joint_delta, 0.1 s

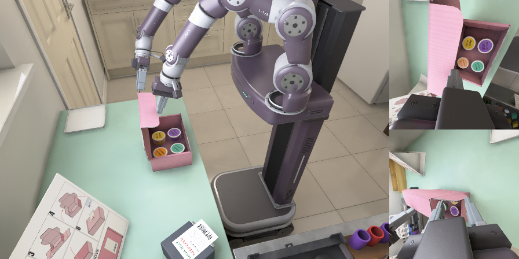R joints 16 27 47 68 56 50 -66, 528 -176 211, 24 59 -77, 20 -81 -56, 50. L joints -28 10 46 90 -35 18 -30, 464 19 230, 38 0 -93, -93 0 -38, 0. Torso joints 758. Base. Camera 469 799 833, -12 -72 -68, -98 20 -3

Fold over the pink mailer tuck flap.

R500502499499500500501500 L508539529454464480532500 B500500500
